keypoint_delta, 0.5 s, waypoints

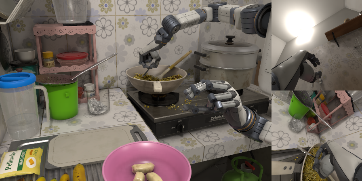R 63 279 1023, 12 98 16, -90 4 44, 0, tips 18 37 106, 19 52 108, 7 45 64, -10 42 57, -22 41 52. L 122 205 484, -98 3 -21, -3 97 25, 21, tips 15 -29 124, 23 -64 125, 6 -65 125, -10 -40 66, -21 -40 59. Camera 455, 0 35 94, 100 0 0

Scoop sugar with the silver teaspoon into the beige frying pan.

R506514525500500498501500500t501504498i501496497m500500500r500500500l501499501 L500500500t500500500i500499500m500499500r500499500l500500499
